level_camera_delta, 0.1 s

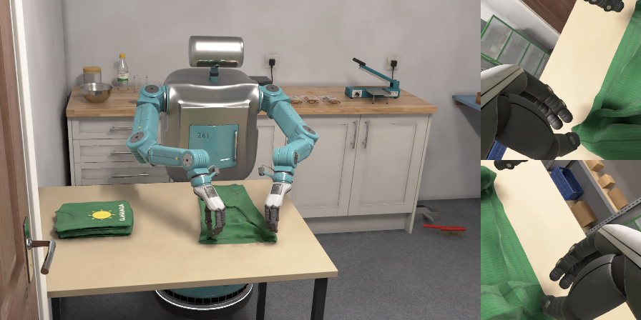R -47 809 1544, -4 100 -3, 58 0 -81, 20, tips 15 30 124, 21 65 125, 4 66 125. L 146 806 1573, 10 99 -6, 33 3 94, 15, tips 16 -34 123, 21 -62 125, 4 -65 125. Base. Camera 856, 2 35 94, 100 -5 0

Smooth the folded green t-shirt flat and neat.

R500510499502507501503t500497500i500502500m500500500 L500512499503491500506t499504500i500497501m500500501 B500500500
